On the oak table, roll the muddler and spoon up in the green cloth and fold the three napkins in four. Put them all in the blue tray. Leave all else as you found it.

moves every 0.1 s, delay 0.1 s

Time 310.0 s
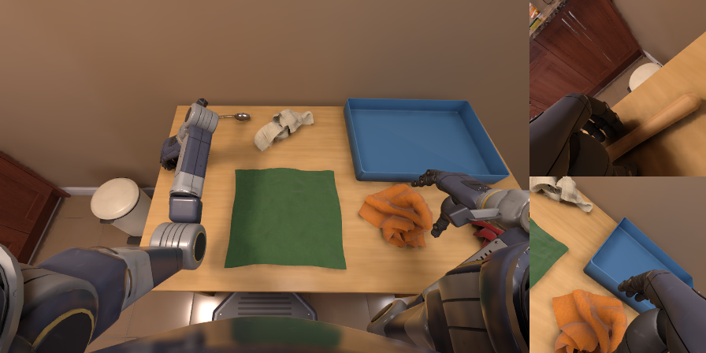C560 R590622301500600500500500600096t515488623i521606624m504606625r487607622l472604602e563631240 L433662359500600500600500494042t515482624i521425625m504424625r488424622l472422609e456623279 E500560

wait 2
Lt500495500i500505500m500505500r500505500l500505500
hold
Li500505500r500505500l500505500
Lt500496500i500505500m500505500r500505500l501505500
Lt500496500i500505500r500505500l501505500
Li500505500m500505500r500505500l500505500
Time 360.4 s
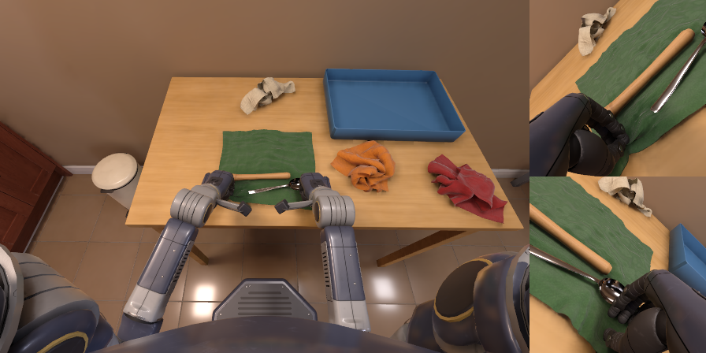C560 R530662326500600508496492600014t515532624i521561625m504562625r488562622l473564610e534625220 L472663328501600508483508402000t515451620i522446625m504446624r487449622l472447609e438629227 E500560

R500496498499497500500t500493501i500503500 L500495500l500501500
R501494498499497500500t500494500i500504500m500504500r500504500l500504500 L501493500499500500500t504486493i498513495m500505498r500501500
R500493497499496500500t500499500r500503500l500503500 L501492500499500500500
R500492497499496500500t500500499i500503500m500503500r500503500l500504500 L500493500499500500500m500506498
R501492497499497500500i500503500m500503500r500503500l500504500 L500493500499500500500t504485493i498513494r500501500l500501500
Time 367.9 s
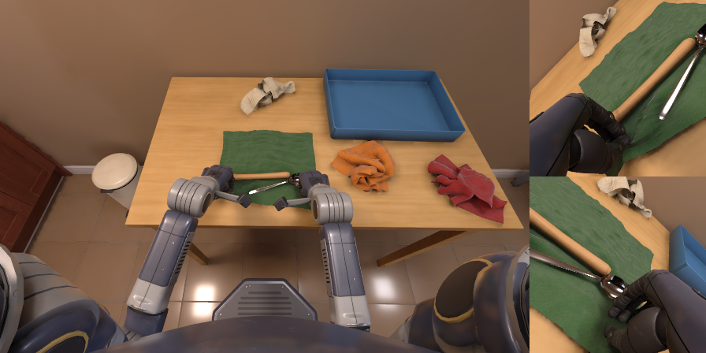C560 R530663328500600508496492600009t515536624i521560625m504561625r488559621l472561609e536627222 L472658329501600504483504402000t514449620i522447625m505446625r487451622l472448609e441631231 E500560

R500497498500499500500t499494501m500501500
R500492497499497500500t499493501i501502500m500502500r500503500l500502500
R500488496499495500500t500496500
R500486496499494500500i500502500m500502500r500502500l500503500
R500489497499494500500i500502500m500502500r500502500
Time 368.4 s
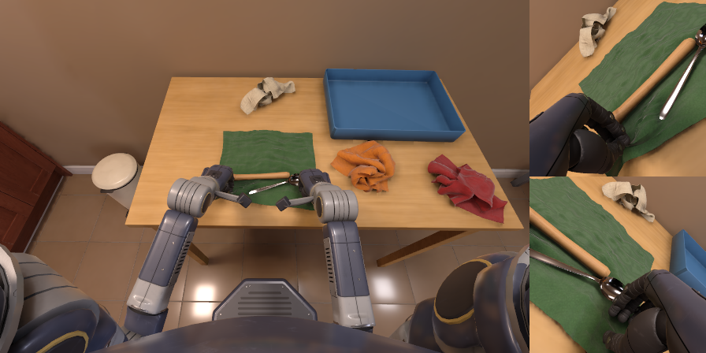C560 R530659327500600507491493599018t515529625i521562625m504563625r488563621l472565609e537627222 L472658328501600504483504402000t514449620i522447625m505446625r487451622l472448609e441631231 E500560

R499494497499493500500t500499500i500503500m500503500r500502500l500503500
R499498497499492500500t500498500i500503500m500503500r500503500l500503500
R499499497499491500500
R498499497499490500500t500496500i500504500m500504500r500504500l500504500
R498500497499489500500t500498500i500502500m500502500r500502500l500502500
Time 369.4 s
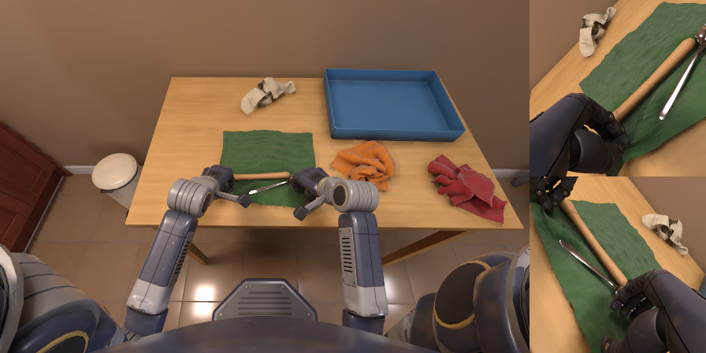C560 R527657325499600503453497588036t515522624i521573625m504572625r488573621l472575609e543630228 L472657328501600504483504402000t514449620i522447625m505446625r487451622l472448609e441631231 E500560

R497499498500486500500t500498500i500501500m500502500r500501500l500502500
R497500497499486500500t500491500i500508500m500508500r500508500l500509500
R497500497499486499500t500498500i500501500m500501500r500502500l500502500
R497500498500486499500t500491500i500509500m500508500r500509500l501506500
R496500498500486500500t500499500i500501500m500501500r500501500l501501500
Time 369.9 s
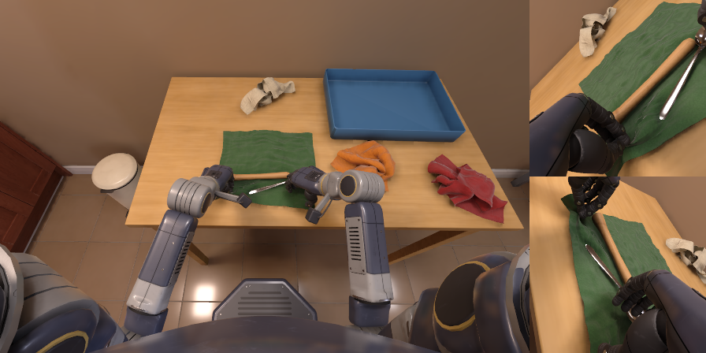C560 R526657324499600502431498572049t515514624i521579625m504579625r487580622l472582610e547631233 L472658328501600504483504402000t514449620i522447625m505446625r487451622l472448609e441631231 E500560

R497499497500487500500t500491500i500509500m500509500r500508500l501506500
R497499498500488500500t500498500i500501500m500502500r500501500l500503500
R497500498500488500500t500492500i500508500m500508500r500508500l500505499
R498500498500489500500t500498500i500502500m500502500r500503500
R498499498499491500500t500493500i500507500m500507500r500507500l500506498
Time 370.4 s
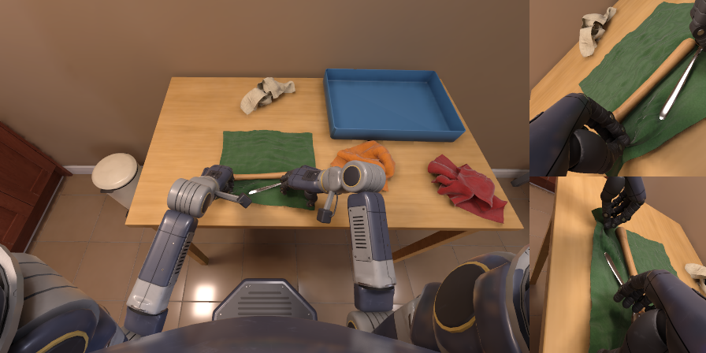C560 R524657323499600502415498553066t515506625i521587626m504587626r487588622l473589609e552632239 L472658328501600504483504402000t514449620i522447625m505446625r487451622l472448609e441631231 E500560

R498499499499492500500t500497500i500503500m500503500r500503500l500503499
R499500499500493500500t500494500i500505500m500506500r500505500l500505498
R500500499500494500500m500503500
R500501499500496500500t500496500i500503500m500503500r500503500l500504499
R500503499500497500500i500503500m500502500r500503500
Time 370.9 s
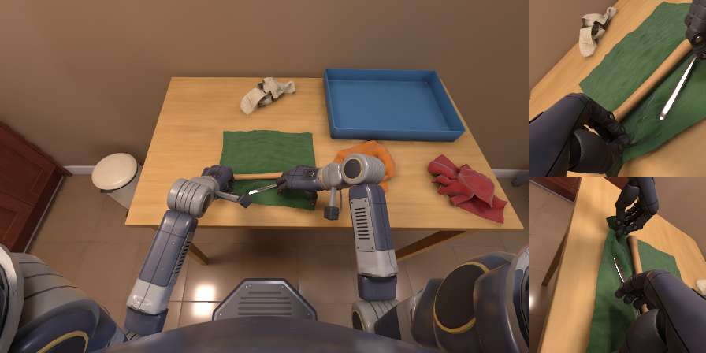C560 R523657323499600501409498541079t515499625i521593626m504594626r487594622l473595607e555632244 L472658328501600504483504402000t514449620i522447625m505446625r487451622l472448609e441631231 E500560

R499505499500497500500m500502500
R500507499500497500500t500499500m500502500r500502500l500501499
R500508499500497500500
R500508499500498500500t500498500i499501500m500502500r500501500l499503499
R500507499
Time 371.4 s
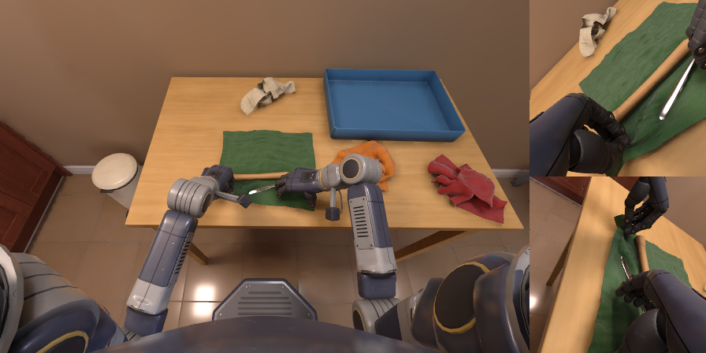C560 R523661323499600500407499536084t515497625i522596626m504596626r487597622l473594607e555632244 L472658328501600504483504402000t514449620i522447625m505446625r487451622l472448609e441631231 E500560

R500505499501499500500
Rl500502499
hold
R500500499
Rt501501500
Rt500502500i500499500m500498500r500499500l500499500
Rt500505501i500498500m500499500r500495500l500497501
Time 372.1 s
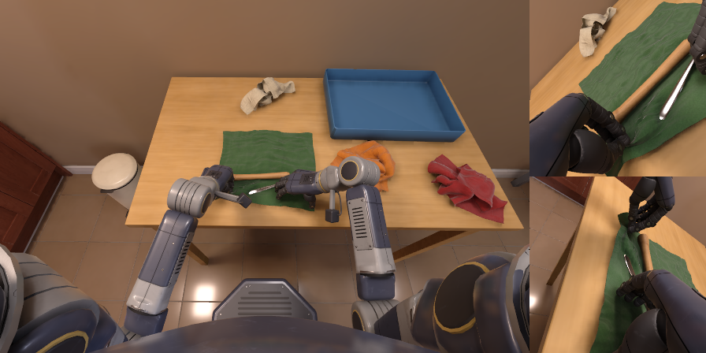C560 R523663323499600501406498534086t515496625i521597626m504598626r487597622l473597606e555632244 L472658328501600504483504402000t514449620i522447625m505446625r487451622l472448609e441631231 E500560

Rt500501500i500499500r500499500l499500500
Rt500506501i500498501m500499500r500496500l499500500
Rt500499500i501500500r500502500l499505498
Rt500504501i500498500r500497500l500501500
Rt501512501i500494500m500497500
Rt501521501i500490501m500495500l500499500
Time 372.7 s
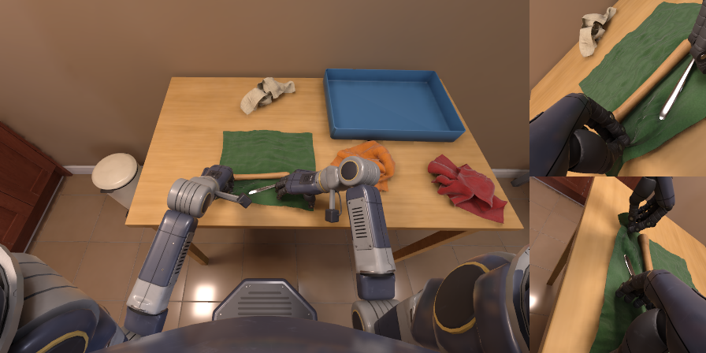C560 R523663323499600501406499534081t515499625i521594626m504596626r487594622l473594607e555632244 L472658328501600504483504402000t514449620i522447625m505446625r487451622l472448609e441631231 E500560

Rt500496499i500501500m500499500r500501500l500501499
Rt500494499i500502499m500499500r500498500l500498501
Rt500491498m500499500r500500499l500501500
Rt500502500r500496500l500497501
Rt500498500r500501500l500501500
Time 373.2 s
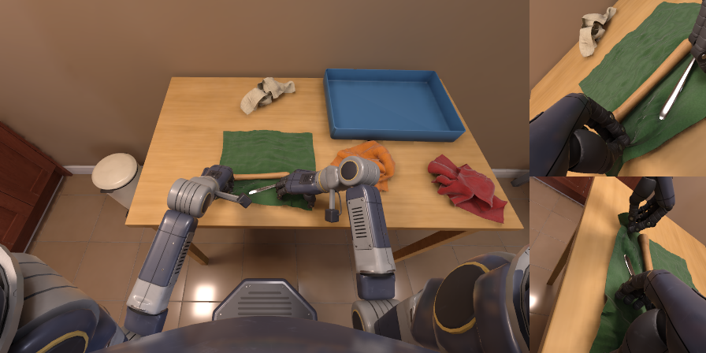C560 R523663323499600501406499534075t515502625i521591625m504592626r487591621l472593608e555632244 L472658328501600504483504402000t514449620i522447625m505446625r487451622l472448609e441631231 E500560

Rt500505500i500496500m500498499r500496500l500496501 L500499499
Rt501515500i500491501m500496500r500496500
Rt501525498i500487500m500494499l500496501
Rt500500499i501500500m500498500r500501500l500501500
R500500499500500501500t500500499i500498499m500495500r500494500l500494500
R500500499t500500499i500495499m500492500r500488500l500488500
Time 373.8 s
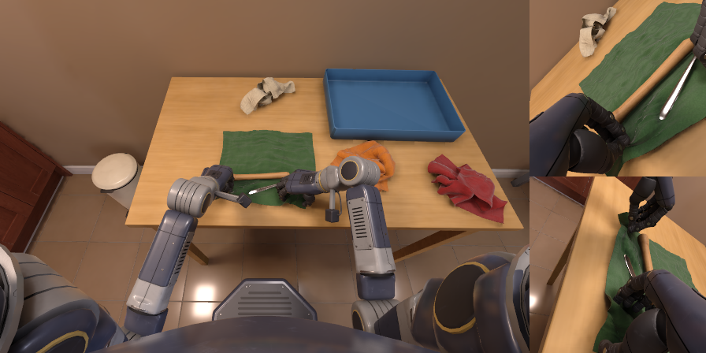C560 R523663323499600501406499534050t515519624i521581626m504586625r487587622l472589609e555632244 L472657328501600504483504402000t514449620i522447625m505446625r487451622l472448609e441631231 E500560

Rt500504500i500493500m500493500
Rt500502500i500496500
Rr500498500l500499500
Rt500497500i500503500m500502500r500503500l500503501
Rt500493500i500507500m500505500r500509500l500509501
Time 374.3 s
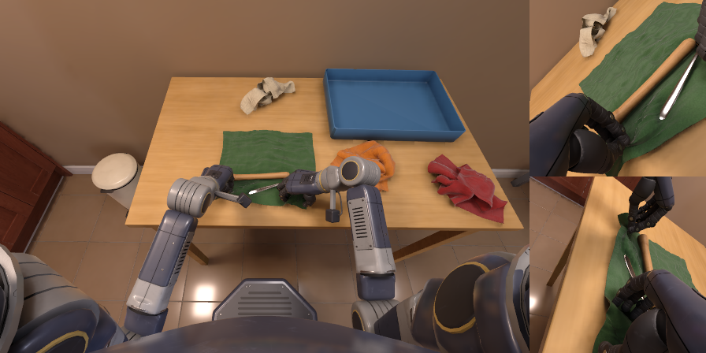C560 R523663323498600501406498534047t515516624i521577625m504579625r487575622l472577609e555632244 L472657328501600504483504402000t514449620i522447625m505446625r487451622l472448609e441631231 E500560

Rt500492500i500508500m500506500r500511500l500510500
Rt500493500
Rt500495500
hold
hold
Rt500502500i500498500m500498500r500498500l500499500
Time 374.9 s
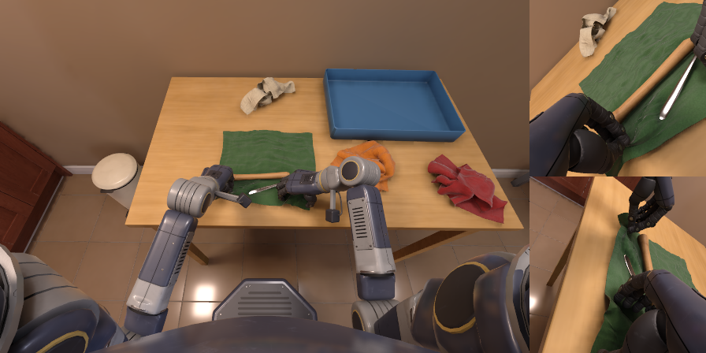C560 R523663323498600501406498534063t515507624i521585625m504585625r487586622l472588609e555632243 L472657328501600504483504402000t514449620i522447625m505446625r487451622l472448609e441631231 E500560

hold
Rt500503500i500499500m500500501r500495500l500495500
Rt500511500i500495500m500498500r500494500l500494500
Rt500504500i500498500m500499500r500496500l500496500
Rt501511500i500494500m500496500r500496500l500497500
Rt500500501i500499500m501500500r500499500l500501500
Rt500505500i500497500m500498500r500497500l500497500
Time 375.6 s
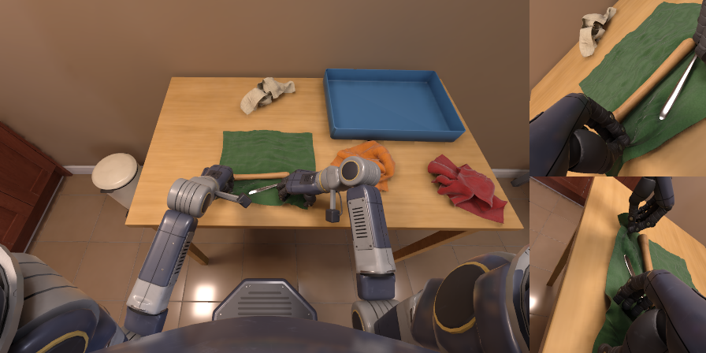C560 R523663323498600501406498534052t515514624i521581625m504583625r487580622l472581609e555632244 L472657328501600504483504402000t514449620i522447625m505446625r487451622l472448609e441631231 E500560

Rt500511499i500494500m500496500r500496500l500496500
Rt501517497i500491499m500494499
Rt502521495i500488498m500492499r500496500l500496500
Rt501513497i500491499m500493499r500495500l500495500
Rt500505499r500495500
